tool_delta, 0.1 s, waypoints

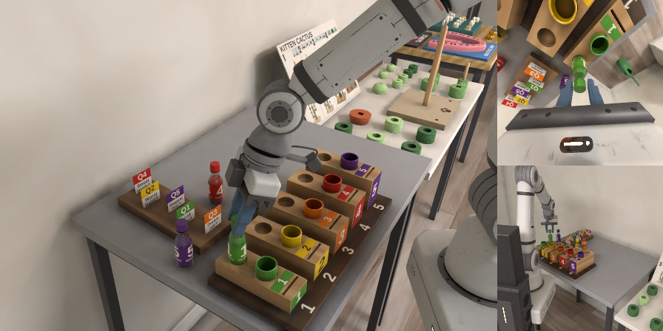R -13 496 591, -30 95 -7, 22 0 -97, 28. Base. Camera 1417, 1 54 84, 100 -1 0

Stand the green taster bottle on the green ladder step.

R500500500500500501508
